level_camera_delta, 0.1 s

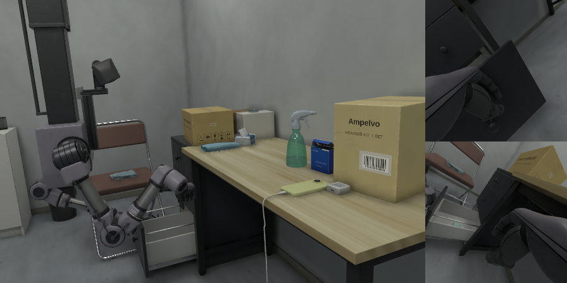R -164 550 1387, 4 95 31, 12 -31 94, 36, tips 15 22 124, 23 73 126, 5 72 125, -13 73 122, -34 73 110. L -518 836 1699, 21 98 3, -96 21 -17, 11, tips 15 -33 125, 22 -60 125, 5 -58 125, -12 -60 121, -31 -62 110. Base. Camera 1108, -1 19 98, 100 6 0

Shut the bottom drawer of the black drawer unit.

R503499502500500500499t500499500i500500500m500500500r500500500l500500500 L554498521501500496502t500501499i500499500m500496501r499498500l500500500 B500500500
